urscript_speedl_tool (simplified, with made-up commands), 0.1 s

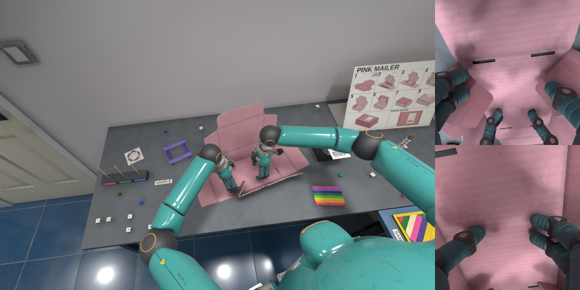R 131 827 429, -9 100 -4, 26 -2 -97, 50, tips 0 -34 146, 12 33 146, -12 33 147. L 19 800 383, 30 95 11, -19 -5 98, 85, tips 0 51 146, 12 -50 147, -12 -51 146. Base. Camera 848, -4 83 56, 100 5 0

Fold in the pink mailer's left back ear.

right: speedl(in_tool([0.000, 0.000, 0.000, 0.00, 0.00, 0.00]), a=5)
right: rq_move(146)
right: set_thumb([0.000, 0.000, 0.000])
right: set_index([0.000, 0.012, -0.004])
right: set_middle([0.000, 0.000, 0.000])
left: speedl(in_tool([-0.030, 0.070, 0.052, 0.00, 0.00, 0.00]), a=5)
left: rq_move(83)
left: set_thumb([0.000, 0.000, 0.000])
left: set_index([0.000, 0.000, 0.000])
left: set_middle([0.000, 0.000, 0.000])
set_base([0.000, 0.000, 0.00])
